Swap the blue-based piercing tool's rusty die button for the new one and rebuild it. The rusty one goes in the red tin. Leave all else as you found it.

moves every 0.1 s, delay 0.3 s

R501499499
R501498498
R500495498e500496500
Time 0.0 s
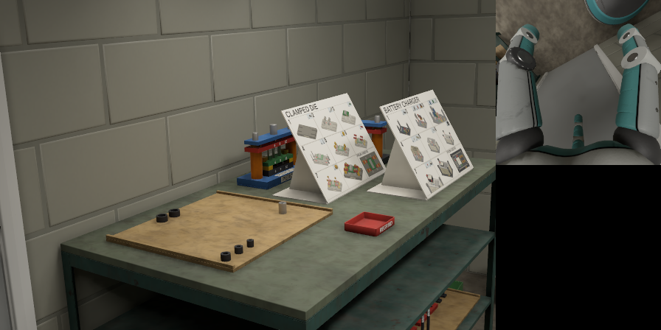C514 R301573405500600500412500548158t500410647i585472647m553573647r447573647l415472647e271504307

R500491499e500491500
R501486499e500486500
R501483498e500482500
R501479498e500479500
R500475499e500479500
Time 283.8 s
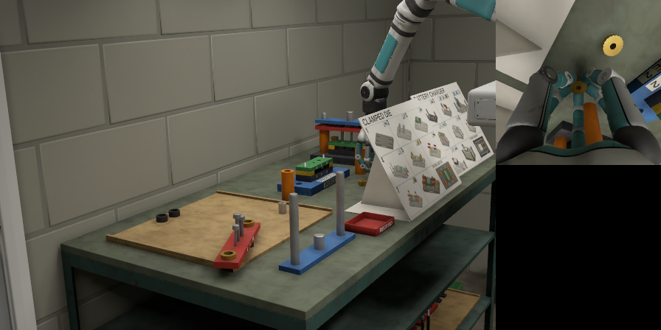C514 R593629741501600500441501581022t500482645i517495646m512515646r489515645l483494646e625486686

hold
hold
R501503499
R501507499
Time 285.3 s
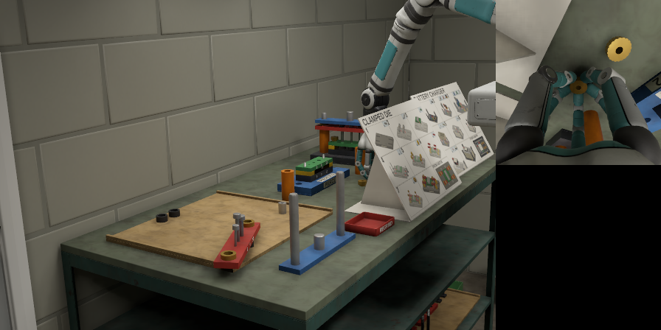C514 R593634741500600500441500581024t500480646i518494646m512516646r489516645l482493646e624490688

Rt500495500i504498500m503503500r497503500l496499500
Rt500495500i504498499m503504500l496499499
Rt500497500i504499500m502503500
Ri503499500l497499500
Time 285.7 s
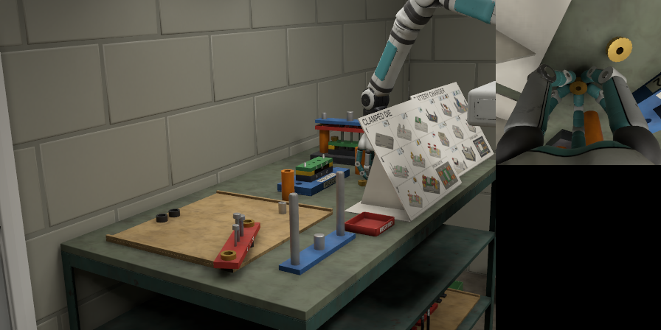C514 R593635741500600500441500581027t500479645i519494646m513517646r488518646l480493647e624490688

Rt500499501r499501501
Ri502499501
Rt500499501r499501501l499500501
Rt500499500
Rt500499500
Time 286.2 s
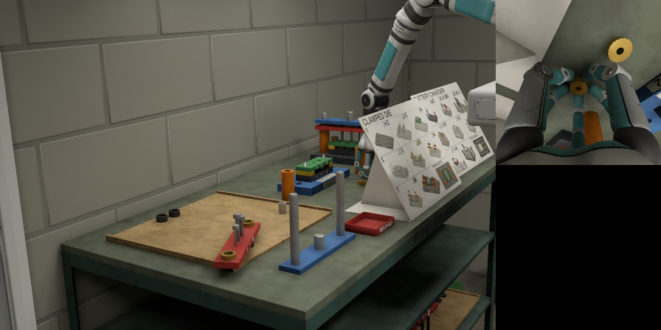C514 R593635741500600500441500581036t500474646i525492646m515521646r485521646l476492646e624491688

R501496499m500501501
R501490499
R501483500
R500477500
R500473499
R500469499
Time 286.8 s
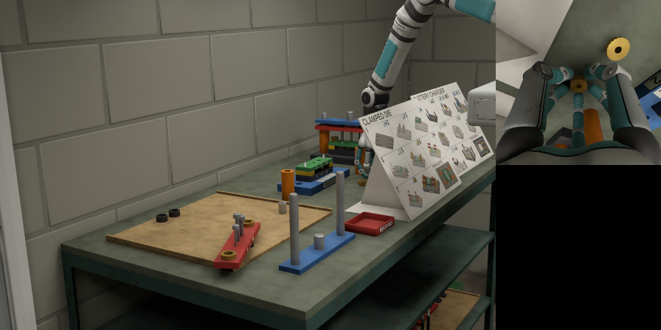C514 R593632741500600500441500581037t500473646i525492647m516521647r485521647l475492647e624489687

R501469500
R501473499
R501478499
R500484499
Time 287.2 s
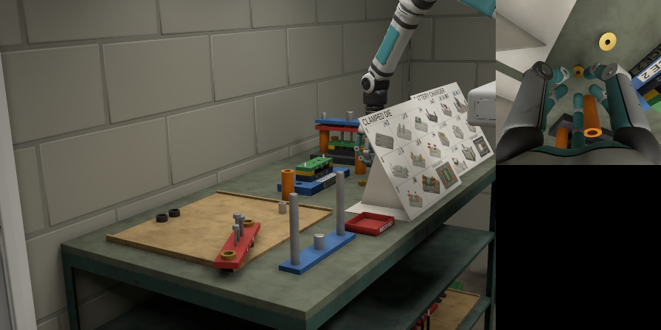C514 R593620741500600500441500581037t500473646i525492647m516522647r485521647l475492647e626481684

R501490500
hold
hold
hold
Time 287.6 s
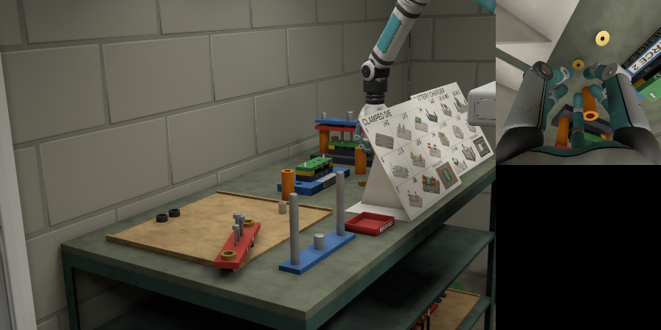C514 R593612741500600500441500581037t500473646i525492647m516522647r485521647l475492647e628475681

R500499499t500497502i505499502m502502501r498503501l495499502
Rt500482506i523493506m511515505r489515505l477493506
Rt500460505i551484503m524533505r476533505l449484503
Rt500449500i567478490m532544500r468544500l433478490
Rt500456495i557481483m527537495r473537495l438480479
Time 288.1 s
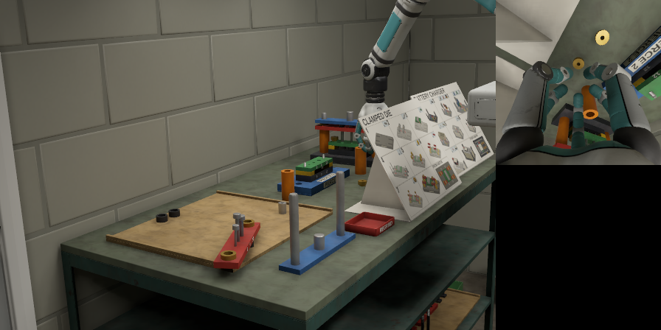C514 R593611741500600500441500581038t500473647i526492647m516522647r484522647l474491647e628474681

Rt500474494i535488483l461487480
Ri515495491l483494488
Ri512496491l491497492
Ri509497492l494498495
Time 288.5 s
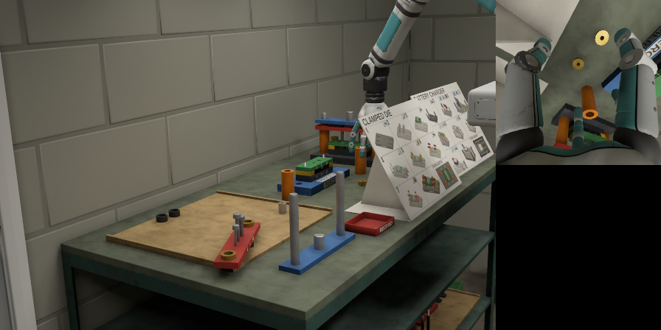C514 R593611741500600500441500581142t500421650i590471645m546563651r454563651l409470644e628474681

Rt500506500m499499500r500499500
R498498499t500510500m497496500r503496500
R494498499t500512500m495494500r505494500
R491497499501499500500t500510499m494492499r506492499
